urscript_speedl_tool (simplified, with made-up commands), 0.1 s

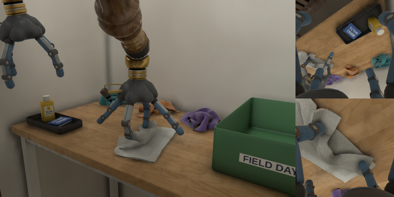R -34 311 784, 0 100 0, 35 0 94, 116, tips 0 -69 178, 146 0 157, 0 67 179, -146 0 158. L -368 113 805, 11 98 17, -93 4 37, 180, tips 0 100 179, 99 0 179, 0 -99 179, -100 0 179. Base. Camera 339, 0 25 97, 100 0 0

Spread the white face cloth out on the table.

right: speedl(in_tool([-0.011, 0.002, -0.004, 0.00, 0.00, 0.00]), a=5)
right: rq_move(48)
right: set_thumb([0.000, -0.053, -0.003])
right: set_index([0.000, 0.000, 0.000])
right: set_middle([0.000, 0.055, -0.004])
right: set_ring([0.000, 0.000, 0.000])
left: speedl(in_tool([0.000, 0.000, 0.000, 0.00, 0.00, 0.00]), a=5)
left: rq_move(20)
left: set_thumb([0.000, 0.000, 0.000])
left: set_index([0.000, 0.000, 0.000])
left: set_middle([0.000, 0.000, 0.000])
left: set_ring([0.000, 0.000, 0.000])
set_base([0.000, 0.000, 0.00])
